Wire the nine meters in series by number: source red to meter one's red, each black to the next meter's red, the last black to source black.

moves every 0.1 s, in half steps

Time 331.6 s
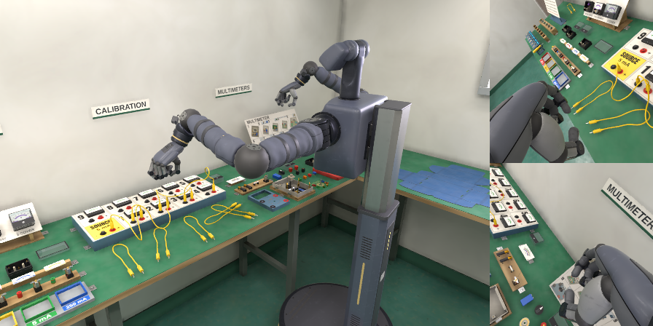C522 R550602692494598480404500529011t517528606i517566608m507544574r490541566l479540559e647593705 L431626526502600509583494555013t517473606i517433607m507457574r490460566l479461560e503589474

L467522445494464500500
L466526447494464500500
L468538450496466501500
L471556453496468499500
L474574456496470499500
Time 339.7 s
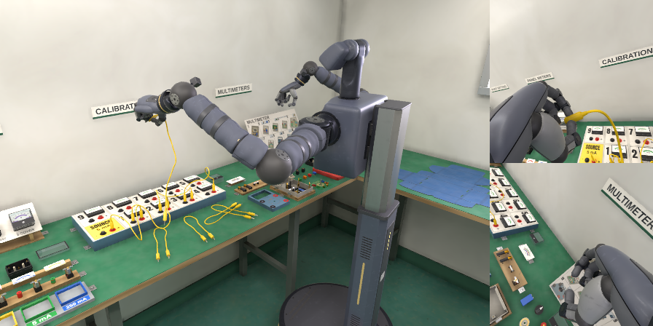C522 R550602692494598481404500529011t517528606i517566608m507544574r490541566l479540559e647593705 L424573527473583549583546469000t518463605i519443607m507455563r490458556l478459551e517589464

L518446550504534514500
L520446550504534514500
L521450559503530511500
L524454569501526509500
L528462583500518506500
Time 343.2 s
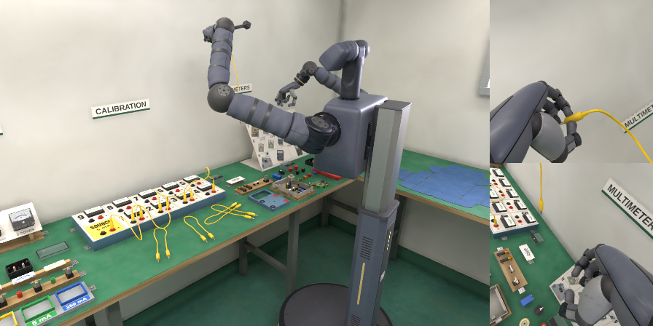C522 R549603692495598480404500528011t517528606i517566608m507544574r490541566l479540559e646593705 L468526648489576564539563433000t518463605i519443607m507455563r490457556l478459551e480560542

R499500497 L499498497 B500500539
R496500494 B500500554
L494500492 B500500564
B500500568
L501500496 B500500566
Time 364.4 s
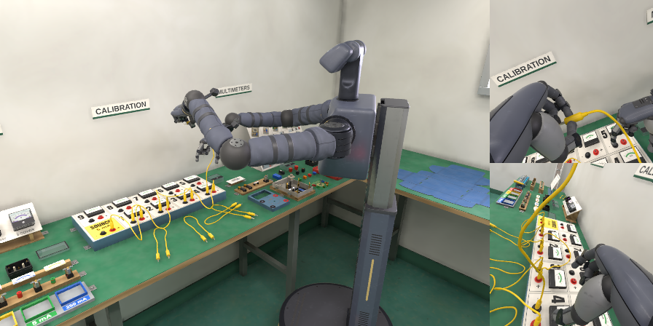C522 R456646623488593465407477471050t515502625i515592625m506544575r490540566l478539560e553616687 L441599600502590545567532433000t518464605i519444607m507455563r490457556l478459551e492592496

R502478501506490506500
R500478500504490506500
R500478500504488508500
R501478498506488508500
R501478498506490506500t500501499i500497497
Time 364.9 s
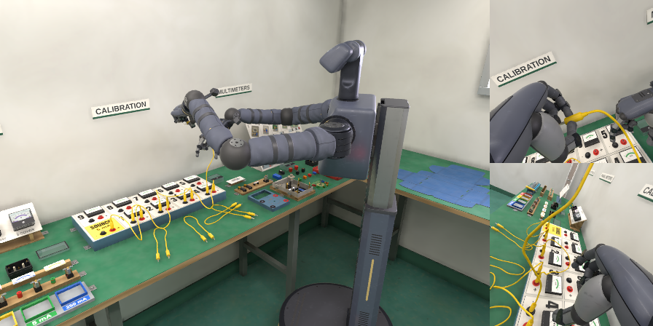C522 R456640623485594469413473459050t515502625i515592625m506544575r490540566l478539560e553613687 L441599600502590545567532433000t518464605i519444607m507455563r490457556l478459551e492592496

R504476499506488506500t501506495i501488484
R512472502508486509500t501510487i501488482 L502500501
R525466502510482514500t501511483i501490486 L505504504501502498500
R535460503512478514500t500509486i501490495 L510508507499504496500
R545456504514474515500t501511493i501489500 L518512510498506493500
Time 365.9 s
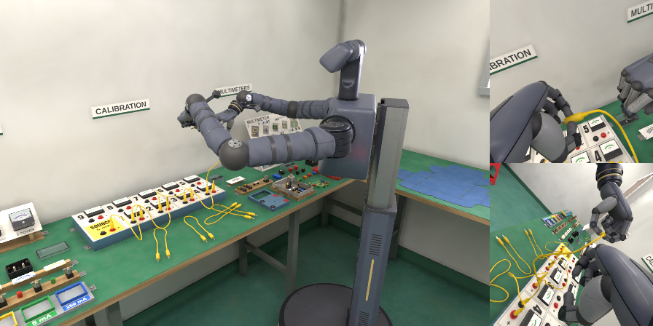C522 R473619625470594482446467423015t516525606i518565607m506544573r490540566l479539559e561606696 L449605605515590542563524426000t518464605i519444607m507455563r490457556l478459551e491593499

R547458504515472518500t501502500m500500501r500500501 L529522515497510489500
R541462503515470518500t500501500i499499501m500500501r500500501l500500501 L526522517497510489500
R528472498515470518500t501509497i501491496m500500498r500501498l500501498 L526524517497510489500
R514486494515472518500t500502500i500498500m500500501r500500499l499500500e499490502 L526522517497510489500
R501496490515472518500t500499501i499504501m500500501r500500501l500500501 L524522516497508489500
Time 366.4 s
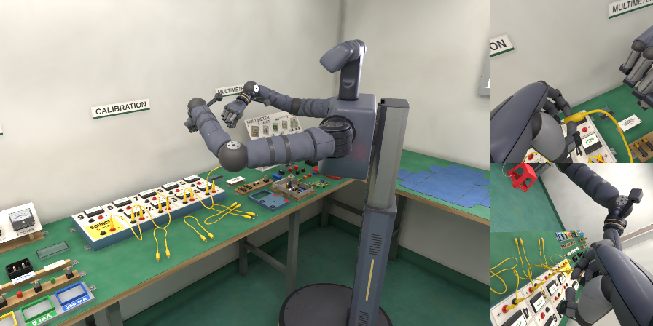C522 R482611625458590486474473407004t518532604i519559605m506543573r490541565l479540558e564603699 L457611609528588538558516420000t518464605i519444607m507455563r490457556l478459551e490596502

R495502488515472518500r500500501 L526522517497508489500
R492504487515472518500 L528522517497510489500
R492506487515472518500 L526522517497510491500
R493506489515472518500 L526522517497510489500
R493504489515470518500 L527524515497510489500
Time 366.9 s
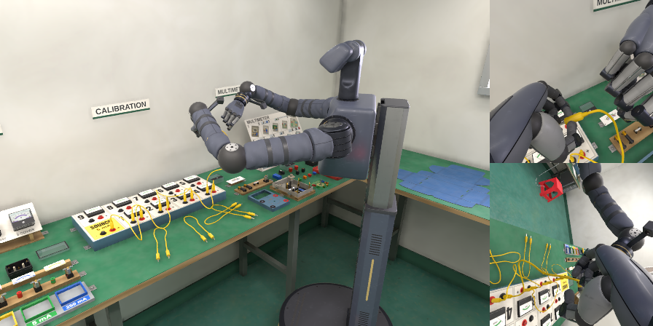C522 R480611622447584486503485401011t517528606i517566607m506543574r490540566l479539560e560604696 L465617614540586532552508415000t518464605i519444607m507455563r490457556l478459551e490600507

R493504489517470518500 L528522517497510489500
R492506487517472518500 L528520517497510491500
R493506489515474518500 L524520516497508491500
R492504491513476517500 L523520514499508491500
R496502494510480514500 L516514509498506493500e499502510
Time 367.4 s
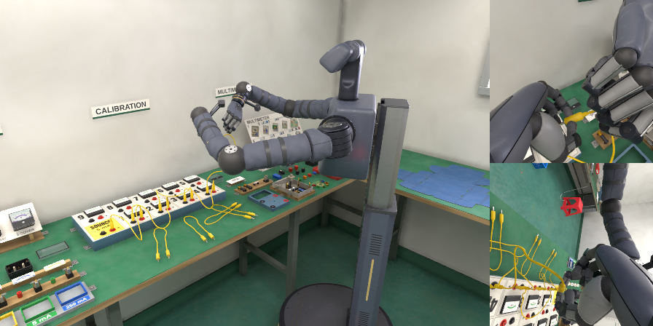C522 R477613619438577483529502404011t517528606i517566607m506543574r490540566l479539560e555604692 L472623618550582527545502411000t518464605i519444607m507455563r490457556l478459551e489603512

R497502495506486508500 L511508506
R499500497503494503500
hold
hold
R496506499
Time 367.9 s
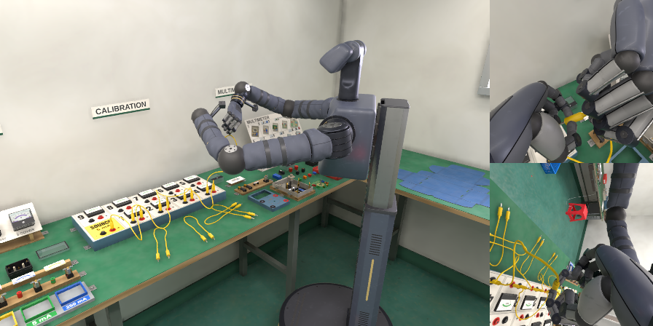C522 R477613618436575481535506406011t517528606i517566607m506543574r490540566l479539560e554604691 L473624618551582525544500410000t518464605i519444607m507455563r490457556l478459551e489603513

R492514498499500502500
R489522496499500504500
R487526496
R490526497499500502500e501508498
R496522499
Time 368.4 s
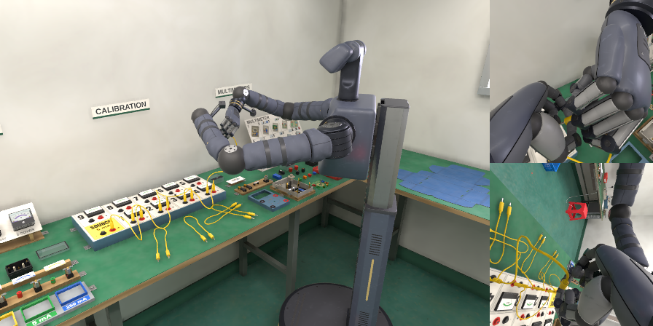C522 R474618618435574481535506406011t517528606i517566607m506543574r490540566l479539560e554607690 L473624618551582525544500410000t518464605i519444607m507455563r490457556l478459551e489603512

R499514502
R502510501
hold
hold
R500500500
hold
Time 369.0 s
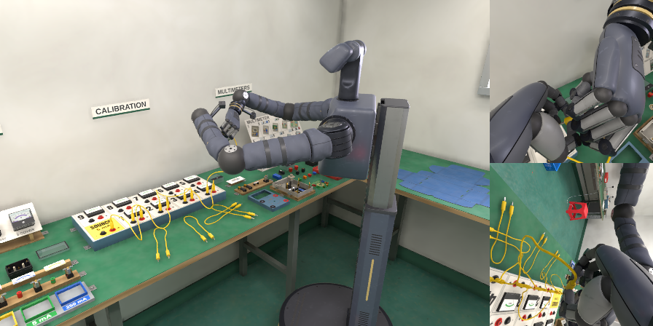C522 R474621618435573481535506406011t517528606i517566607m506543574r490540566l479539560e555608691 L473624618551582525544500410000t518464605i519444607m507455563r490457556l478459551e489603512

Rt500504500i500496500
Rt500505500
Ri500495500
Ri500495500
Ri500495500
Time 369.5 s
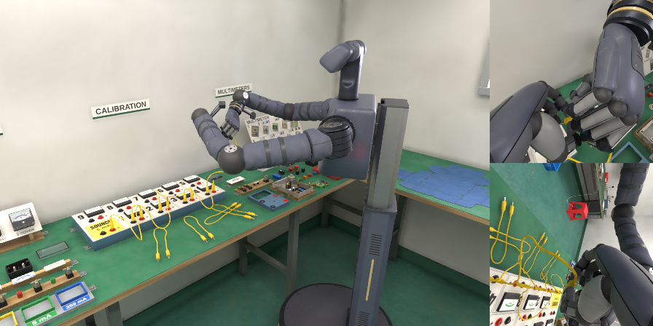C522 R474621618435573481535506406004t517533606i518560608m506543574r490540566l479539560e555608691 L473624618551582525544500410000t518464605i519444607m507455563r490457556l478459551e489603512

Rt500496500i500495500
Rt500496500i500495500
Ri500495500
Rt501504499i501497498l500500499
Rt501514494i502490492m500500497r500500498l500500498
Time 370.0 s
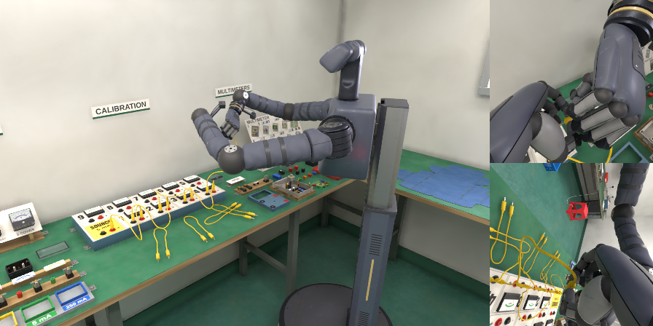C522 R474621618435573481535506406003t518531606i519556608m506543574r490540566l479539560e555608691 L473624618551582525544500410000t518464605i519444607m507455563r490457556l478459551e489603513

Rt503521489i504484487r500500497l501500497
Rt503521488i505481486m500500497
Rt503522487i505479485m500500497r500500497l501501497
Rm500500497r500500497
Rm500500497l500500498
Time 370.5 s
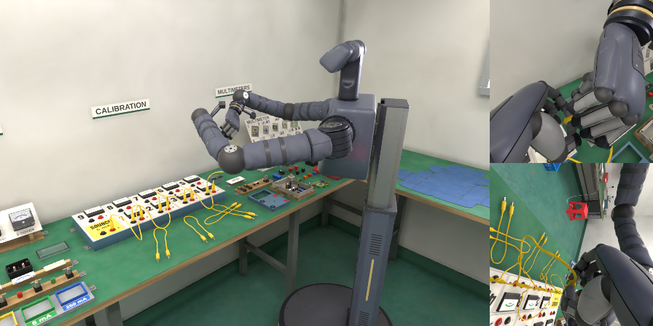C522 R474621618435573481535506406001t518534606i519556608m506543569r490540561l479540555e555608691 L473624618551582525544500410000t518464605i519444607m507455563r490457556l478459551e489603513

Rm500500497r500500497l500500498
hold
Rm500500497r500501497l500501498 Lt501486493i503515490
Lt500495498i501506497
Ri505478483m500500497r499501498l500501498 Lt500501500i500499500
Lt500502500i499498500
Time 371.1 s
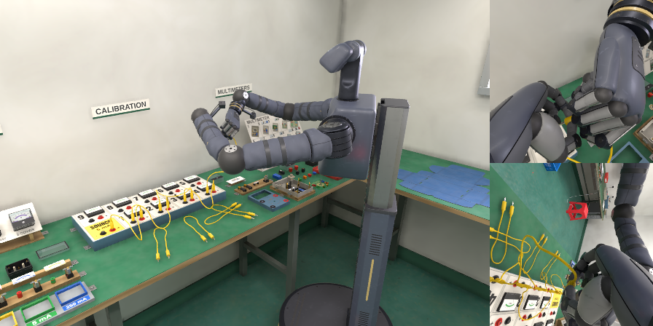C522 R474621618435573481535506406001t518534606i519556609m506544564r490541557l479541552e555608691 L473624618551582525544500410001t518465606i518442607m507455563r490457556l478459551e489603513

Lt501503500i500497499
Rt502521486m500501499r500501499l500501499 Lt500504500i500497499
Lt500509501i499492500m500501505r500502504l500500503
Lt499506501i499493501m500502507r500501503l500501503
Lm500502508r500502507l501502506
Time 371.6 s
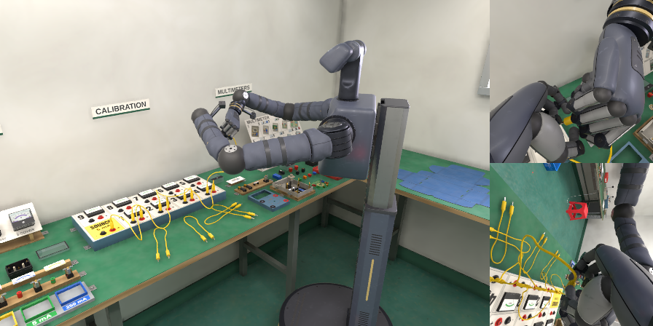C522 R474621618435573481534506406001t518534607i519556609m506544563r490542556l478542551e555608691 L473624618551582525544500410013t518473606i517434607m507457568r490459559l478459554e489603513

Lm499500506r500501504l500501504
Lm499499504l500500503
L494496498m500499503r500500502l500500502
L483492495r500500502
L464488488m500500501r500500502
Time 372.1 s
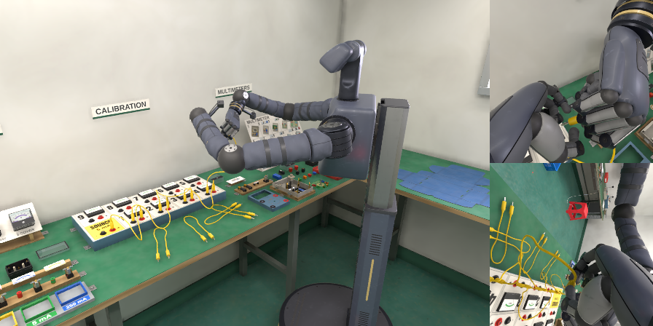C522 R474621618435573481535506406001t518534607i519556609m506544563r490542556l478542551e555608691 L471623618551582525544500410014t517473607i517433607m507457574r490460564l478460558e489602513

R499500502498500499500 L447488481r500500502l501500501
R496502505497506497500 L436492469r500500502
R495502509494512494500 L437494461497498501500
R491504514490520491500 L460490449496494505500l500501501
R488506519487526488500 L488484439493490508500
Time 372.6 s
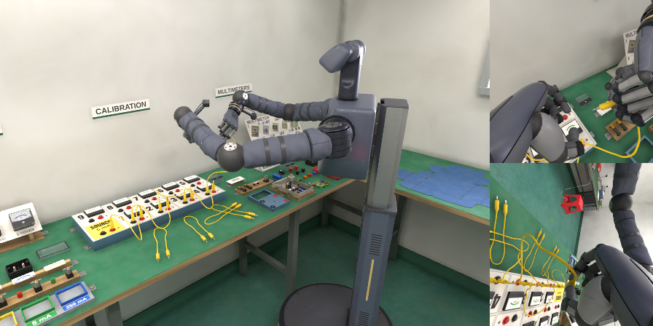C522 R472622621437576483524499403001t518534607i519556609m506544563r490542556l478542551e556609691 L457620608549583525546500411014t517473607i517433607m506457574r490460566l479461559e489600513

R488506519486528485500 L510478430493488510500e512480422
R488506519486530485500 L521476427493486510500
R487506521487530483500 L524476426492486512500
R484508522487530483500 L525476428490488512500
R484508522486530485500 L524476430491488510500
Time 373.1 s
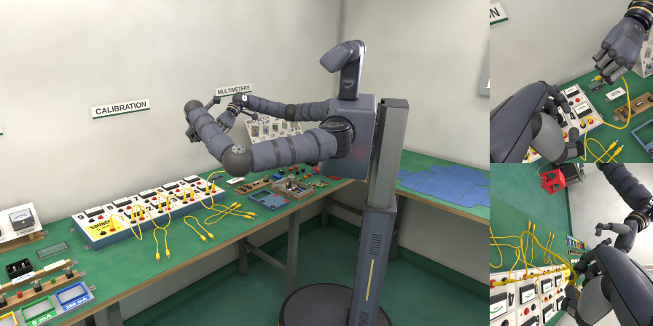C522 R469624626445583489496484401001t518534607i519556609m506544563r490542556l478542551e558610693 L462614588537590524557499418014t517473607i517433607m506457574r490460566l479461560e494595491

R484508522486532485500 L525476428491488510500
R486506523486532485500 L526474426491486510500
R486506523486530485500e504494506 L525474428493486510500
R484506522486530485500e504492506 L525478428493488510500
R484506524486530485500e504492506 L525478428491488510500
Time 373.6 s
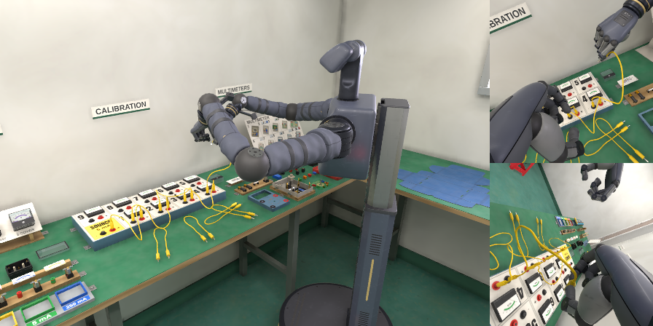C522 R465626632455589492466475410001t518534607i519556609m506544563r490542556l478542551e560609694 L468608569525595521567499426014t517473607i517433607m506457574r490460566l479461560e503591474

R484508522486530485500 L525476428491486510500
R486508523487530483500 L524476430491488510500
R484506522487530483500 L522478438491490510500
R484506524486530485500 L518484449493490508500
R484508524486530485500 L510490468496494505500
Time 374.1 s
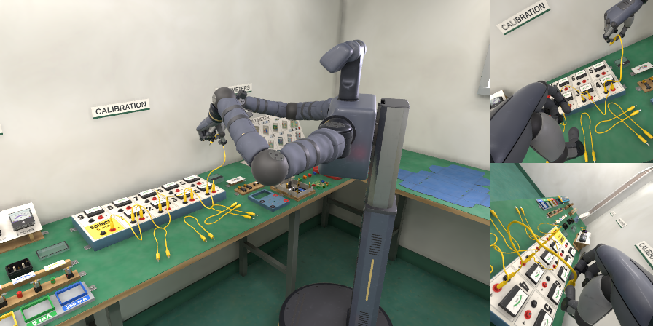C522 R461628638466593491441471425001t518534607i519556609m506544563r490542556l478542551e560608695 L473603553515597517574500433014t517473607i517433607m506457574r490460566l479461560e515588462

R486510525486532485500 L505494483497498501500
R484508522486530485500
R484508524487530483500
R484508524487530483500 L500500500
R486510523486530485500
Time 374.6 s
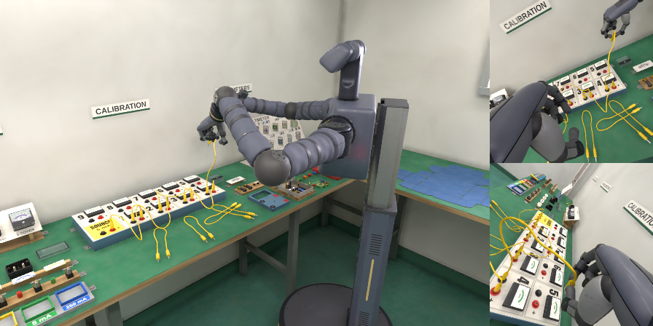C522 R458630644477596487419474448001t518534607i519556609m506544563r490542556l478542551e559608694 L474603551514598516575500434014t517473607i517433607m506457574r490460566l479461560e516588460

R486518523486530485500
R487530521486530485500
R486550517487532483500
R488568511487530483500
R489580507486530485500e499524491
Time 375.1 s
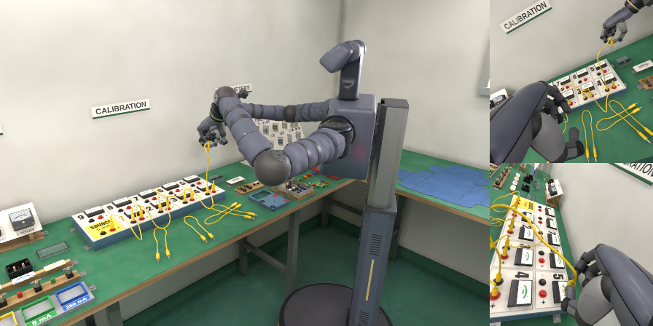C522 R454641649487597479404482477001t518534607i519556609m506544563r490542556l478542551e558611692 L474603551514598516575500434014t517473607i517433607m506457574r490460566l479461560e516588460

R492584506486530485500
R490584505486530485500
R487578502488528486500
R480564491491520489500
R470546482494514494500
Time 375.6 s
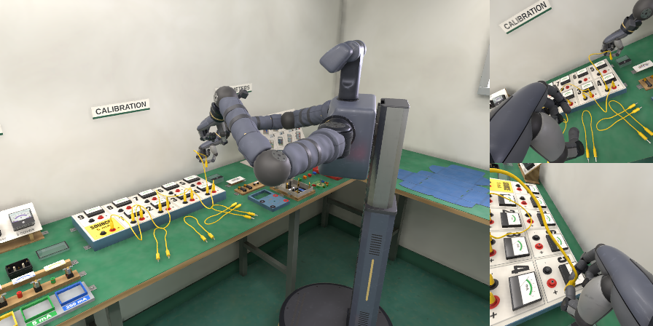C522 R450663648494595469400494504001t518534607i519556609m506544563r490542556l478542551e555618687 L474603551514598516575500434014t517473607i517433607m506457574r490460566l479461560e516588460

R461528471497508497500
R458514466
R467504471
R479502481
R490500491
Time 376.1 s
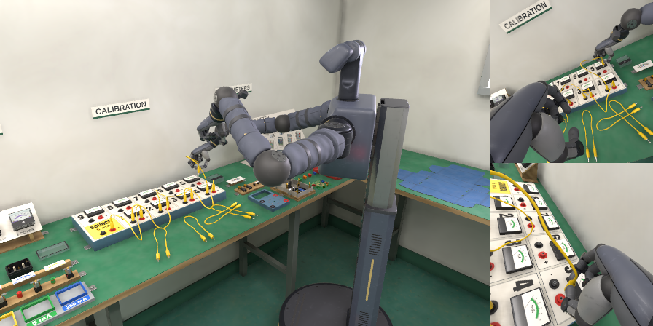C522 R442666641494595469400495506001t518534607i519556609m506544563r490542556l478542551e547620678 L474603551514598516575500434014t517473607i517433607m506457574r490460566l479461560e516588460

hold
hold
hold
hold
R502512501502500501500
R501522503
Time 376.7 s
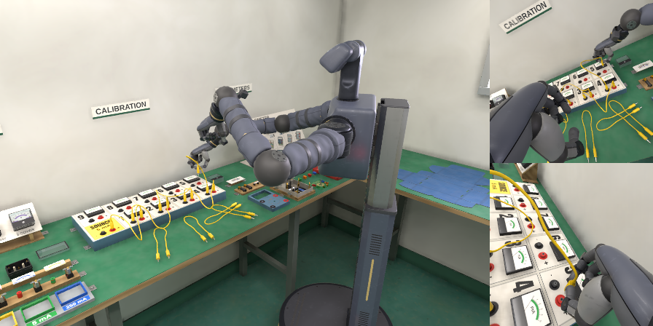C522 R442667641493595469400495506001t518534607i519556609m506544563r490542556l478542551e547620677 L474603551514598516575500434014t517473607i517433607m506457574r490460566l479461560e516588460

R501532503502502501500
R499530502
R500524500t502520487i505478482m500501500r500501499e499504497
R500516500 Le503494499
hold
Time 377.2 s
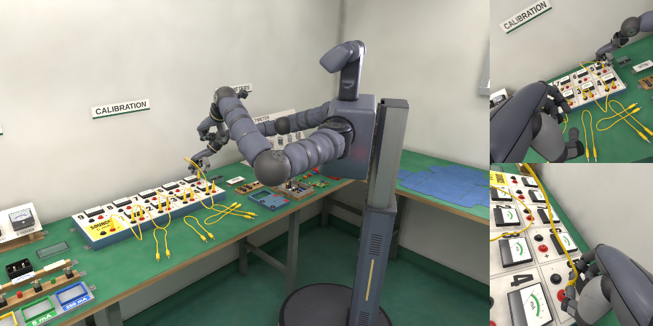C522 R442674642493595470400495507001t518534607i519556609m506545563r490543556l478542551e547622676 L474603551514598516575500434014t517473607i517433607m506457574r490460566l479461560e516588460

L500498500
hold
hold
R500502500
R502506501
R502508501
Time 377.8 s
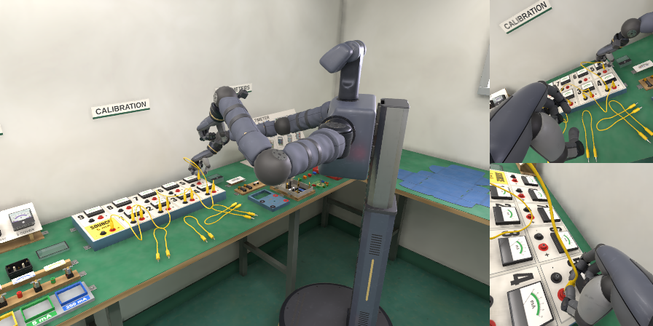C522 R442675642493595470400495507001t518534607i519556609m506545563r490543556l478542551e547623676 L474603551514598516575500434014t517473607i517433607m506457574r490460566l479461560e516587460

R500508500
R500506500
R500508500
R500508500
R500508500
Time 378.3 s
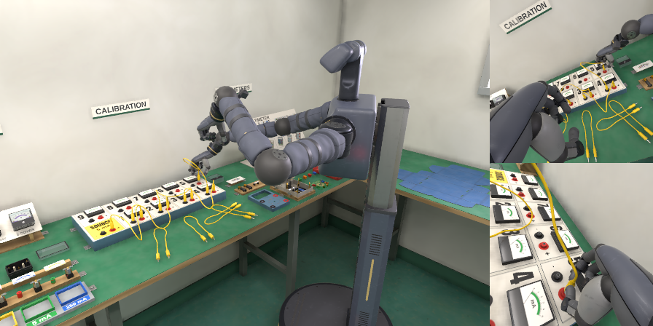C522 R442676642493595470400494507001t518534606i519556609m506545563r490543556l478542551e547623676 L474602551514598516575500434014t517473607i517433607m506457574r490460566l479461560e516587460

R502510501
R502512501
hold
R499512502
R499514502
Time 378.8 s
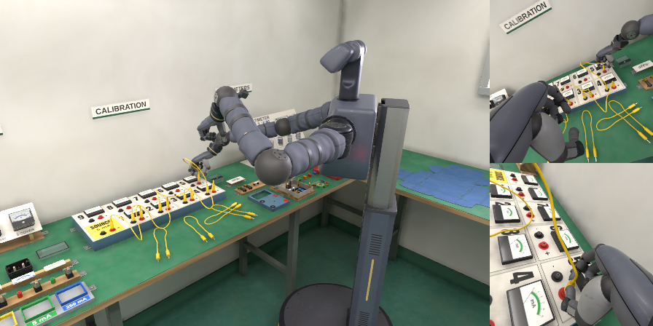C522 R442676642492595470400494507001t518534606i519556608m506545563r490543556l478542551e547624675 L474602551514598516575500434014t517473607i517433607m506457574r490460566l479461560e516587460

hold
R502514501
hold
R502508501
hold
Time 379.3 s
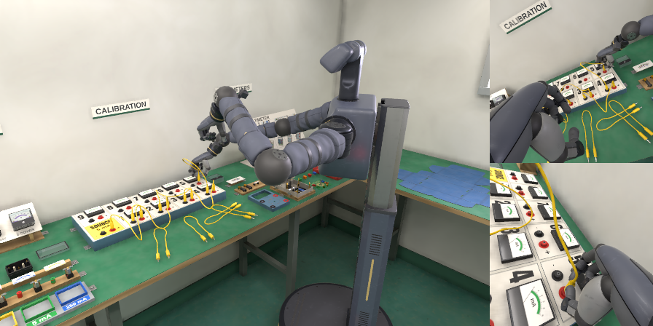C522 R442677642492595470400494507001t518534606i519556608m506545563r490543556l478542551e547624675 L474602551514598516575500434014t517473607i517433607m506457574r490460566l479461560e516587460

hold
hold
R500512500
R500516500
R502518501
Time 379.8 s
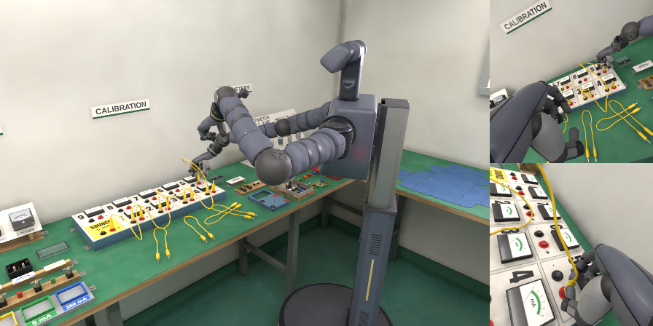C522 R442677642492595470400494507002t518534606i519556608m506545563r490543556l478542551e547624675 L474602551514598516575500434014t517473607i517433607m506457574r490460566l479461560e516587460

R502520501
R502522501
R502524501
R502524501
R502526501
hold
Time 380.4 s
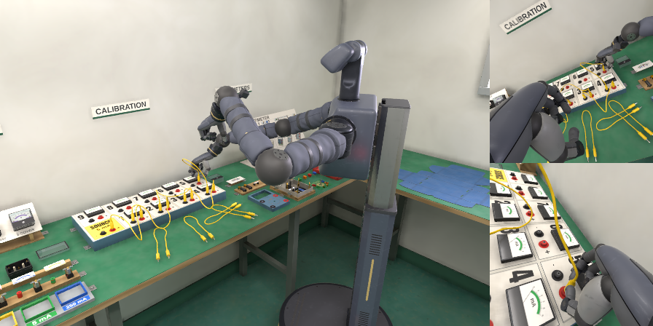C522 R442678642492595470400493507002t518534606i519556608m506545563r490543556l478542551e547624675 L474602551514598516575500434014t517473607i517433607m506457574r490460566l479461560e516587460

R502526501
R502528501
hold
Rt503521487i505479485
hold
hold
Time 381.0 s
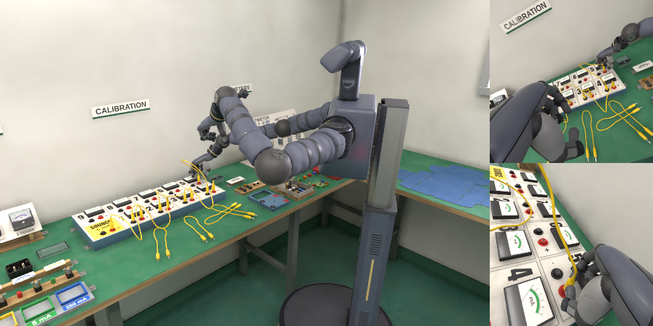C522 R442679642492595470400494507001t518534606i519556608m506545563r490543556l478542551e547625675 L474602551514598516575500434014t517473607i517433607m506457574r490460566l479461560e516587460

hold
hold
R501502498t502518489i504483488
R501504496t501512493i502488492
Rt500504498i501495498
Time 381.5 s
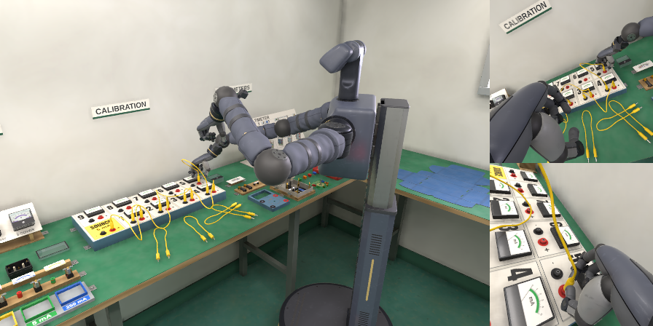C522 R442679642493595470400495507001t518535606i521556608m506545563r490543556l478542551e547625675 L474603551514598516575500434014t517473607i517433607m506457574r490460566l479461560e516587460

Rt500499500i499500500
Rt500497500i497502500
Rt501496501i499503500
Rt501495501i499504499
Rt501498500
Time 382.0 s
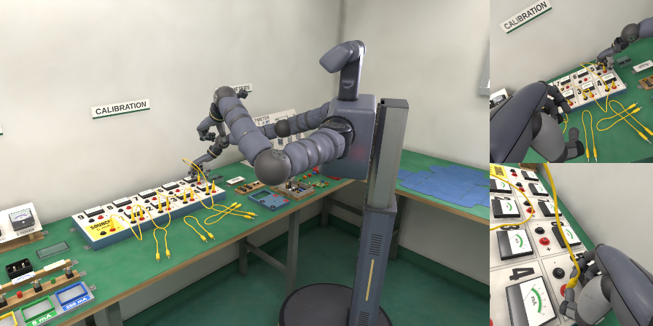C522 R442680642493595470400495507008t518530607i518560608m506545563r490543556l478542551e547625674 L474603551514598516575500434014t517473607i517433607m506457574r490460566l479461560e516587460

Rt500501500i499504500m500499504r500499502l500499501
R500498500i500502500m500499506r500498506l501498505
R500490500503500497500r500499504l500499503
R499480502508500494500m500500506r500499507l501498505
R499474502509500492500m500500505l500499504
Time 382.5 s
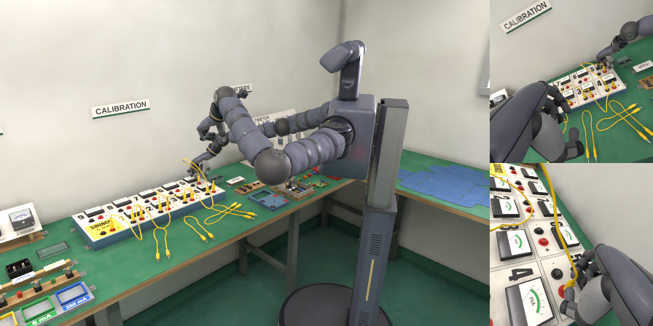C522 R442677642495596473400497507007t518531607i518562608m506544570r490541562l478540556e546623674 L474603551514598516575500434014t517473607i517433607m506457574r490460566l479461560e516587460

R499476502509500492500m500499505r500499505
R500486500m500500502
R500494500m500500502l501500502
hold
Rt500504500i500496500
Rt500505500i500495500
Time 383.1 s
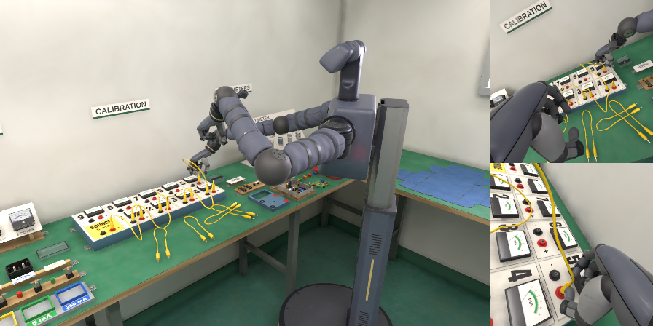C522 R442675642498597476400500507007t518532607i518562608m506544574r490540566l479539560e544621674 L474603551514598516575500434014t517473607i517433607m506457574r490460566l479461560e516587460

hold
Ri501495500
Ri501495500
Rt500501500i501495500
Rt500502500i501495500
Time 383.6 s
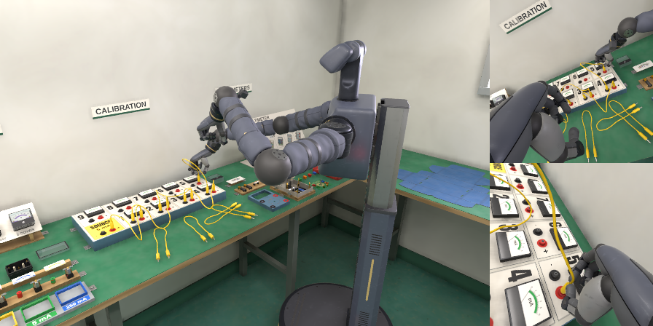C522 R442674642498597476400500507000t518537607i519554608m506544574r490540566l479539560e544621674 L474603551514598516575500434014t517473607i517433607m506457574r490460566l479461560e516587460

Rt500503500i499500500
Rt500501499i500497499
Rt500505497i501494497m500500497r500500498l500500498
Rt500504497i501494497r500500497
Ri501494497m500500497l500500497
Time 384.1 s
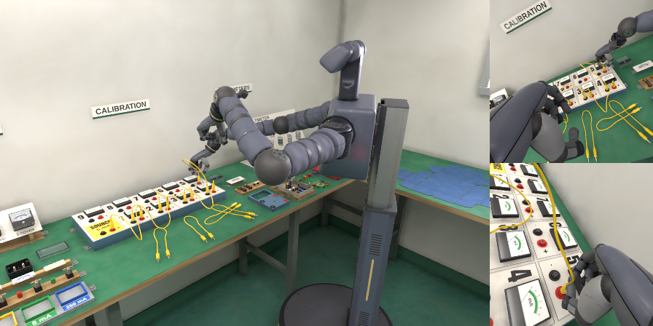C522 R442674642498597476400500507000t518537607i519553608m506544572r490540564l479539558e544621674 L474603551514598516575500434014t517473607i517433607m506457574r490460566l479461560e516587460

Rt500506497m500500497r500500497
Ri501493496m500500497r500500497l501500498
Rt501507496m500500497l501501498
R500502500t501508496i502492496m500500497r500500497l500501498
R500508500
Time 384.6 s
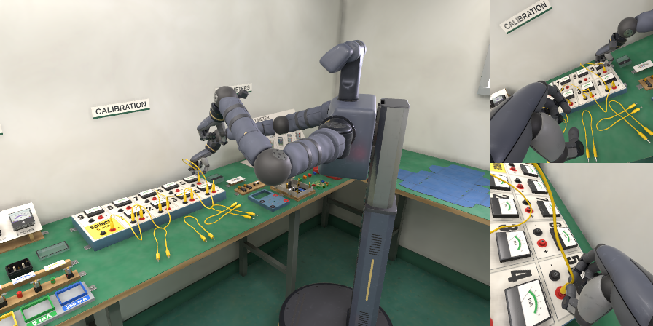C522 R442674642498597476400500507000t518537607i520553608m507544568r490540560l479540555e544621674 L474603551514598516575500434014t517473607i517433607m506457574r490460566l479461560e516587460

R500514500i502492495m500500497r500501497l500500498
R502518501
R503524499m500500497l500501498
R500528500r499501498l500501498
R500530500
